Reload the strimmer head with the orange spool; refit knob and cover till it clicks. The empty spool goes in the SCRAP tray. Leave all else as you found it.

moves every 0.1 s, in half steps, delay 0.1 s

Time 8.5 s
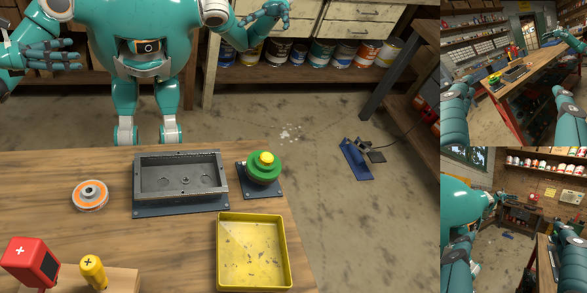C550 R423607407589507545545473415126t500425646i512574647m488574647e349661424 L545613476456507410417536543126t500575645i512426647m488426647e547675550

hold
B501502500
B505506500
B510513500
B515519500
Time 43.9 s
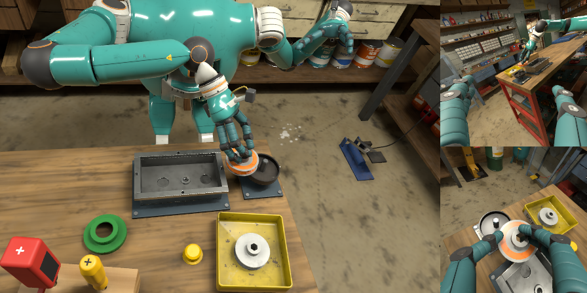C550 R536628363558571460463479409032t500474645i512516644m488531647e428598377 L589613453457507410417536543126t500575645i512426647m488426647e591675527

R563502515500486500500
R538500510500492500500
R514500503
R502500499
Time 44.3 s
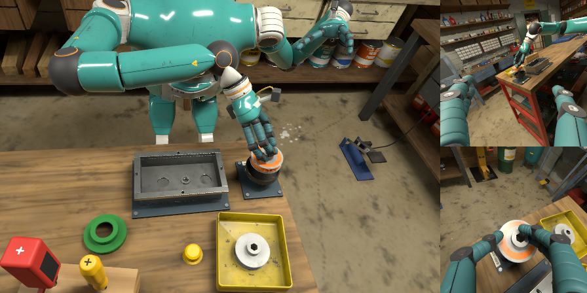C550 R545629366560571464469479407032t500474645i512516644m488531647e437599377 L589613453457507410417536543126t500575645i512426647m488426647e591675527

R500500500
hold
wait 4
R504504505502502506500
R506510511503504509500e523484504
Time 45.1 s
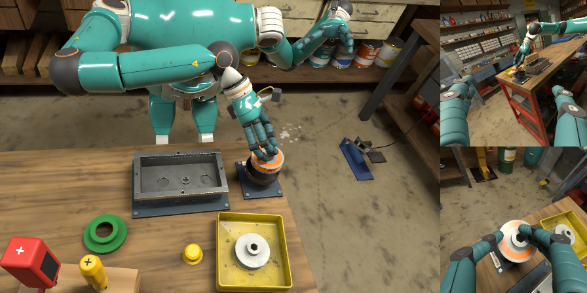C550 R545629366559572464469479407032t500474645i512516644m488531647e438599377 L589613453457507410417536543126t500575645i512426647m488426647e591675527

R505516509503502508500
R501520504
R500530500
R500538500
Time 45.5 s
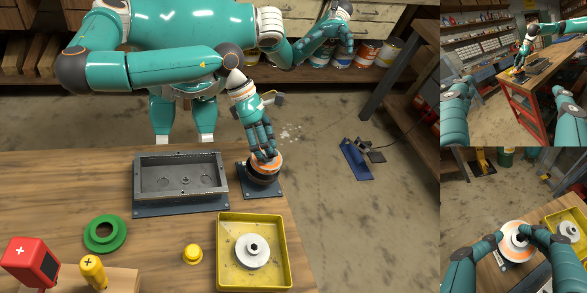C550 R546634367556575465469479407032t500474645i512516644m488531647e440599377 L589613453457507410417536543126t500575645i512426647m488426647e591675527

R500538500
R500532500
R501518502
hold
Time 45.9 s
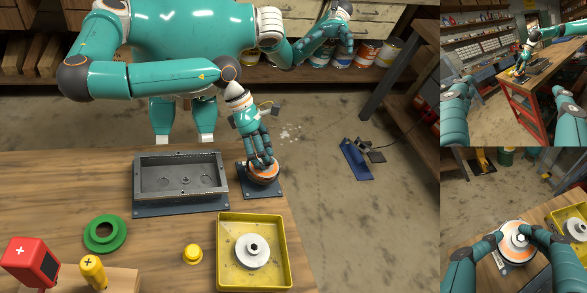C550 R546640367556575465469479407031t500475645i512516644m488531647e439603376 L589613453457507410417536543126t500575645i512426647m488426647e591675527

R500502500
hold
Rt500509498m500488498
R500500500t500503499m500496499
Rt500499500i500501500m500501500
R500496500t500498500i500502500m500502500
R500494500t500496500i500504500m500503500
R502490499t500495500i500505500m500504500
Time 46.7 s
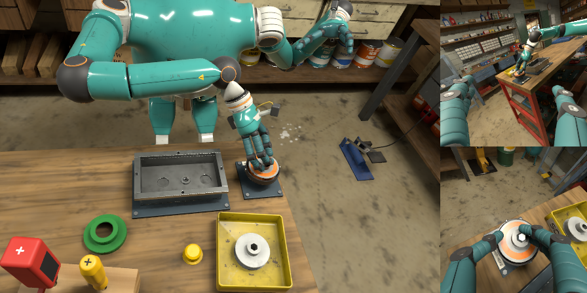C550 R546640367556575465469479407034t500474645i512517644m488533647e439603376 L589613453457507410417536543126t500575645i512426647m488426647e591675527

R502486499t500494501i500511502
R499468498t500496500i500511502m500501500
R493454494i500509502m500497500e496470506 Le501500502
R475454467499502498500i500506501m500496500e472474504
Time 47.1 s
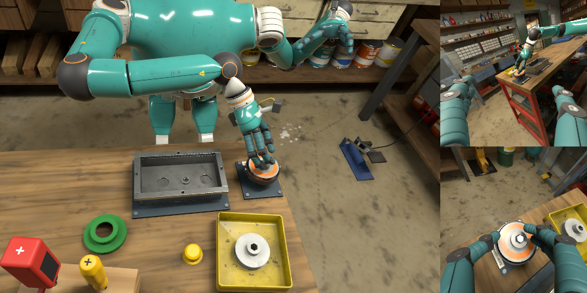C550 R546635367556575465469479407047t500468645i512527646m488536647e439599377 L589613453457507410417536543126t500575645i512426647m488426647e591675527

R453466436499504498500t500499500
R441484419499504498500
R438500416
R437508414501502497500
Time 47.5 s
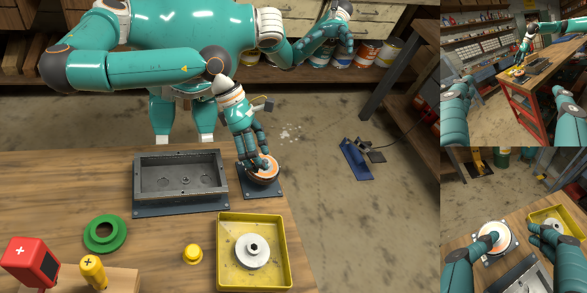C550 R536629353556574463467479408048t500467645i512532647m488533647e427600377 L589613453457507410417536543126t500575645i512426647m488426647e591675527

R437510414501504496500
R437510414499504498500e453512505
R437510414499504498500
R438514416499504498500
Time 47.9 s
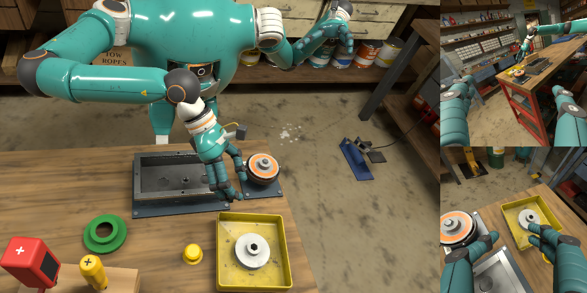C550 R522631334557573462464480409048t500467645i512532647m488533647e417604378 L589613453457507410417536543126t500575645i512426647m488426647e591675528

R438522416499504498500
R442536423
R451550437499504498500
R470552458
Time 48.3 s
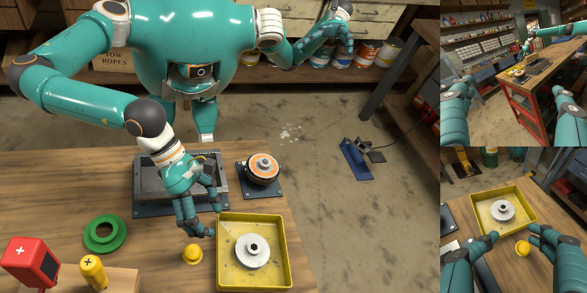C550 R509637317557572461462481410048t500467645i512532647m488533647e412610378 L589613453457507410417536543126t500575645i512426647m488426647e591675528

R487544481499502498500
R496526495e494508502
hold
hold
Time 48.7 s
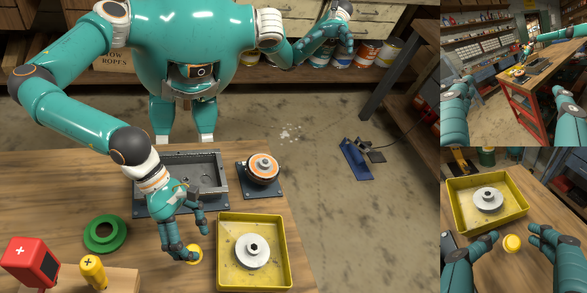C550 R506644312558571460460481410048t500467645i512532647m488533647e411613379 L589613453457507410417536543126t500575645i512426647m488426647e591675527

hold
R500500500
R500500500
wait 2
R500516500
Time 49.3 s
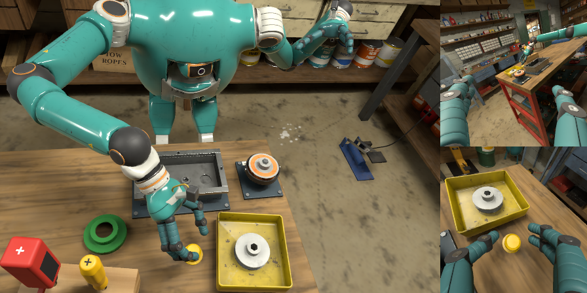C550 R506645312557571459460481410048t500467645i512532647m488533647e411613379 L589613453457507410417536543126t500575645i512426647m488426647e591675527

R500532500
R500534500
R500528500
R501526502
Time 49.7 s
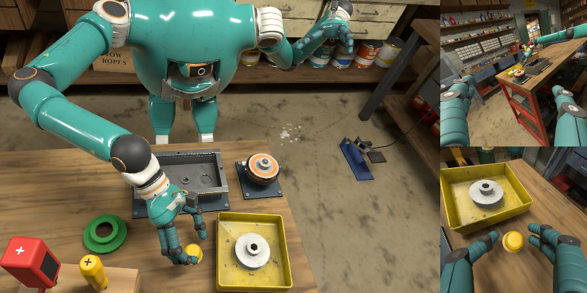C550 R506651312557571460460481410048t500467645i512532647m488533647e411616379 L589613453457507410417536543126t500575645i512426647m488426647e591675527

R501524502
R500514500
R500504500
hold
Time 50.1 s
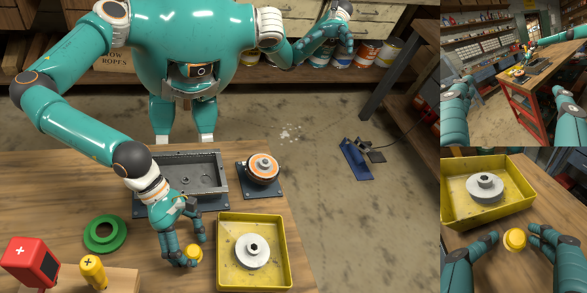C550 R506654313557571459460481410048t500467645i512532647m488533647e411618379 L589613453457507410417536543126t500575645i512426647m488426647e591675527

R500500500
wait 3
Rt500508500i500492500m500491499
Rt500512500i500488500m500487499
Rt500512500i500488500m500488500
Rt500502500i500498500m500498500
Rt500504499i500497499m500496499
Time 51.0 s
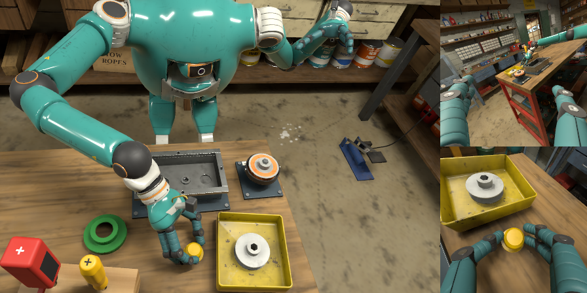C550 R506654313557571459460481410028t500477646i512521647m488523647e411618379 L589613453457507410417536543126t500575645i512426647m488426647e591675527

Rt500507497i500496498m500493497
R500490500m500493498
R500468500t500508498i500495499m500492498
R503442508
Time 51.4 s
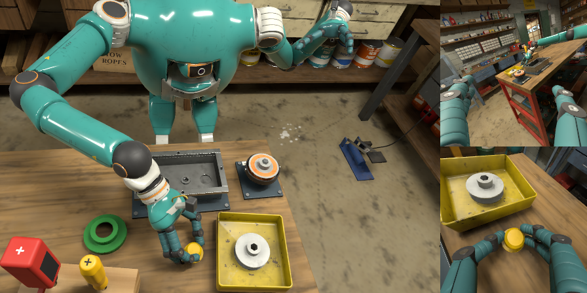C550 R506653313557571460460481410025t500478645i512518645m488523646e411617379 L589613453457507410417536543126t500575645i512426647m488426647e591675527

R505424519500498500500i500498500m500491498e500460500
R513424540m500490498e493454505
R520440565t500507498i500498500
R526460582
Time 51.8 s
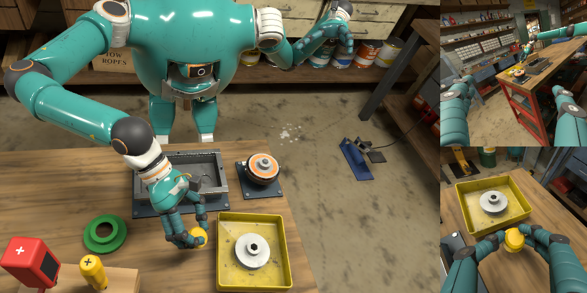C550 R508637319558571460461481410024t500479645i512516645m488523647e410608380 L589613453457507410417536543126t500575645i512426647m488426647e591675527

R532478586500498500500
R540484587
R551484586502498499500e522478496
R557484579
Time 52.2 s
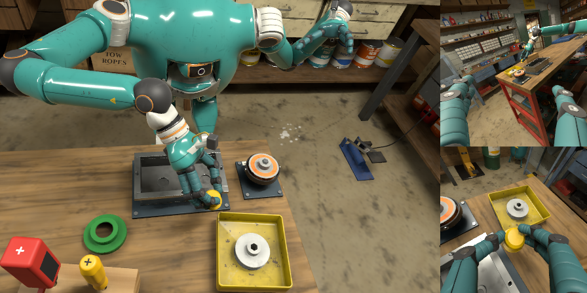C550 R516632339558571460462481410023t500479645i512515645m488523647e411604380 L589613453457507410417536543126t500575645i512426647m488426647e591675527

R563486575500498500500
R568488569500498500500
R575484564
R577488559502498499500e573482495
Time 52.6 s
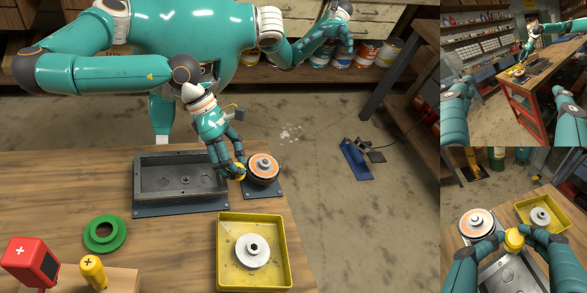C550 R530629355559571461463481409023t500479645i512515645m488523647e424601377 L589613453457507410417536543126t500575645i512426647m488426647e590675527

R577496553e573486497
R561510539500498500500e563498498
R536524523e533506498
R514528510500498500500
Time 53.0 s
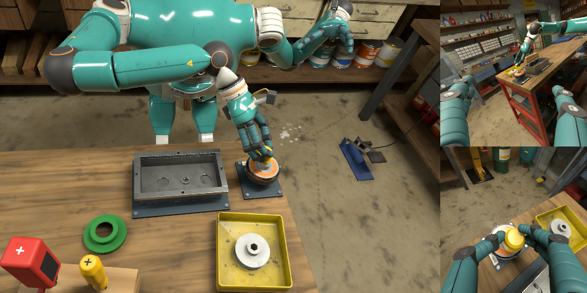C550 R544630365559571462464481409023t500479645i512515645m488523647e437600377 L589613453457507410417536543126t500575645i512426647m488426647e591675527

Rm500489497
R500504500
hold
R500500500
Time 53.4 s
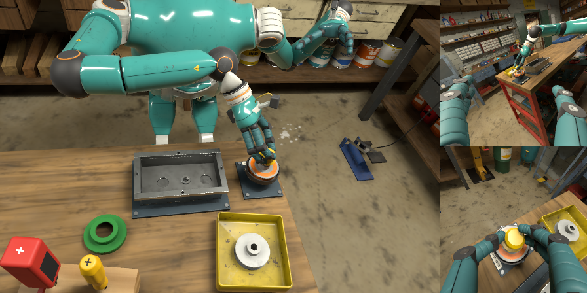C550 R545633365559571462464481408023t500479645i512515645m488523647e437601377 L589613453457507410417536543126t500575645i512426647m488426647e591675527

hold
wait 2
R502506499494500502500
R502514499491500503500
R502516499492500503500
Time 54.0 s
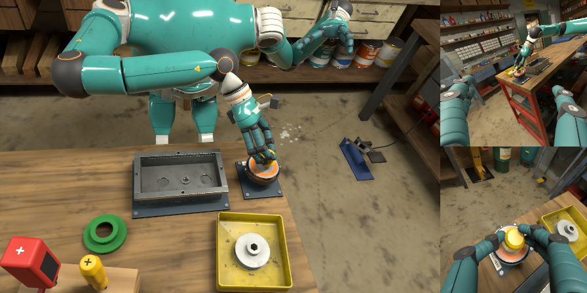C550 R546634365558571460465478409023t500479645i512515645m488523647e438601377 L589613453457507410417536543126t500575645i512426647m488426647e591675527

R500514500
hold
R500504500
hold
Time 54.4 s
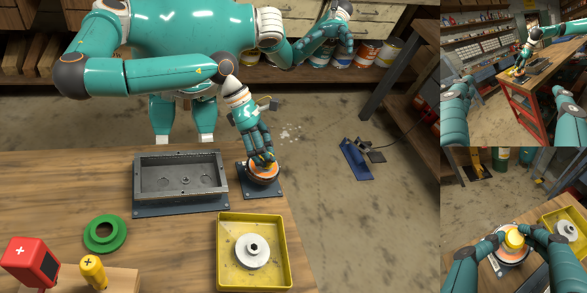C550 R545636365558570459465476410023t500479645i512515645m488523647e438602377 L589613453457507410417536543126t500575645i512426647m488426647e591675527

hold
R500502500t500503499m500494498
R500500500t500499500i500499500m500499500
R502498499t500498500i500502500m500501500
R502494499t500497500i500503500m500503500
R500492500t500497500i500505500m500504500
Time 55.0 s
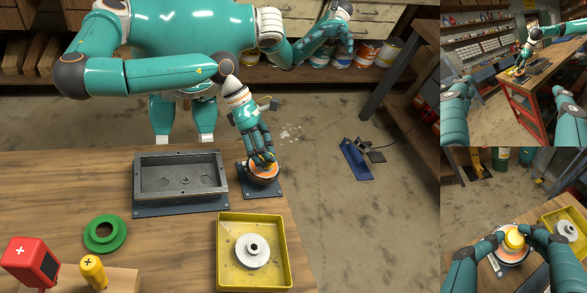C550 R546635365558570459465476410027t500477645i512516645m488525647e438601377 L589613453457507410417536543126t500575645i512426647m488426647e591675527

R500486500t500493500i500512501m500507500
R497466499t500485500i500520501m500514499
R492450495504504501500t500486500i500518501m500511499
R460456478511512507500
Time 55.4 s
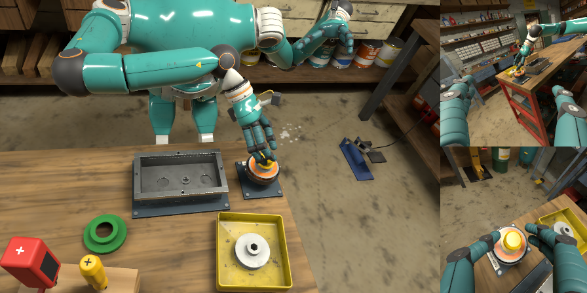C550 R545628365557571459464477410054t500464645i512533646m488537647e438598377 L589613453457507410417536543126t500575645i512426647m488426647e591675527

R428472460517518511500i500506500e453472506
R410490452519522510500m500501500
R405506450519522512500
R404514448519522512500
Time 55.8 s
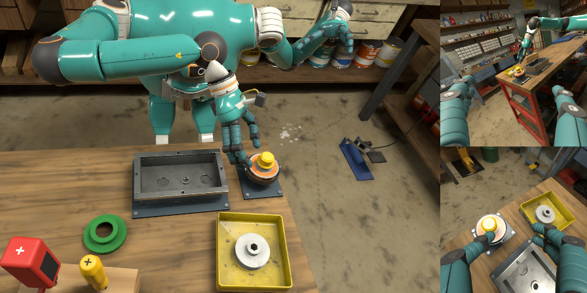C550 R526626355545580461452486414061t500460645i512539646m488539646e427595378 L589613453457507410417536543126t500575645i512426647m488426647e591675527

R404516448519522512500
R405514450519522512500e454500508
R405514450519522512500e461494510
R404514448520524514500
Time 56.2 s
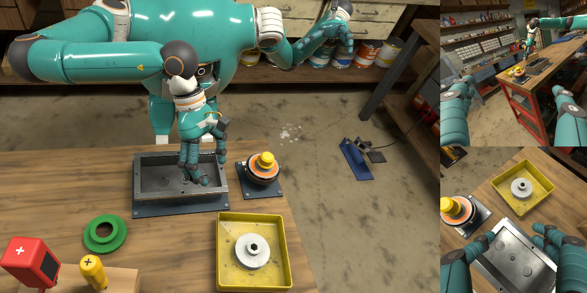C550 R505629344532589468439493421061t500460645i512539646m488539646e416595380 L589613453457507410417536543126t500575645i512426647m488426647e591675527

R404516448520522514500
R404516448519522512500
R404516448519522512500
R407514449519522512500e489498504
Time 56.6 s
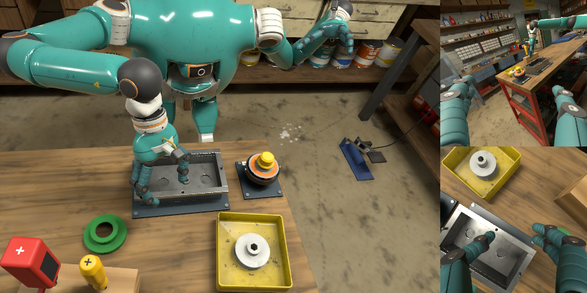C550 R483632332518596478426498432061t500460645i512539646m488539646e410597381 L589613453457507410417536543126t500575645i512426647m488426647e591675528

R407516449519522512500e494498502
R407522451519522512500e503504497
R415532454517522513500e509510495
R442536468512516510500
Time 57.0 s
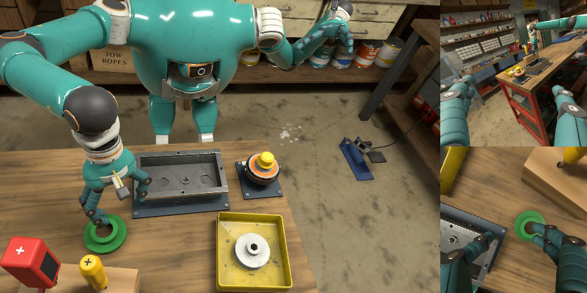C550 R463638322507599490416501446061t500460645i512539646m488539646e410597381 L589613453457507410417536543126t500575645i512426647m488426647e591675527

R468536482509512507500
R486524492
R497508497
hold
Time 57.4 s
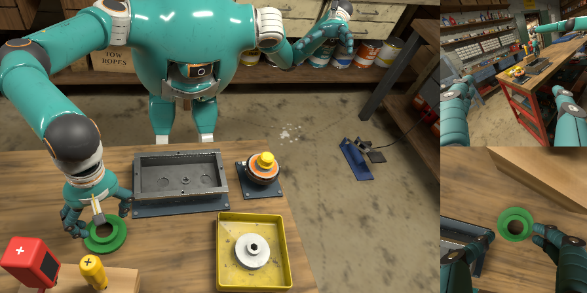C550 R459643319504600494413500450061t500460645i512539646m488539646e411600380 L589613453457507410417536543126t500575645i512426647m488426647e591675527

R500500500
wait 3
R500516500
R500532500
R500534500
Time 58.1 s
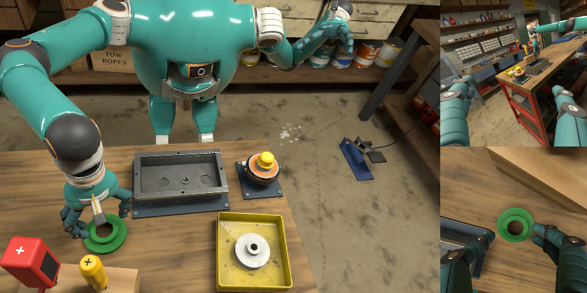C550 R459645319504600494413500450061t500460645i512539646m488539646e410601380 L589613453457507410417536543126t500575645i512426647m488426647e591675527

R500528500
R500526500
R500524500
R500516500
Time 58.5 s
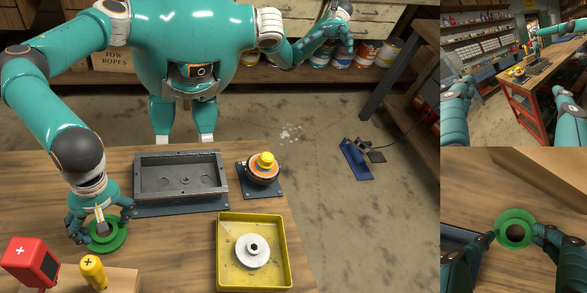C550 R459651319504600494413500450061t500460645i512539646m488539646e409604380 L589613453457507410417536543126t500575645i512426647m488426647e591675527

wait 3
R500500500
hold
hold
Rt500508500i500492500m500492500
R500502500t500512500i500488500m500488500
Rt500512500i500488500m500488500
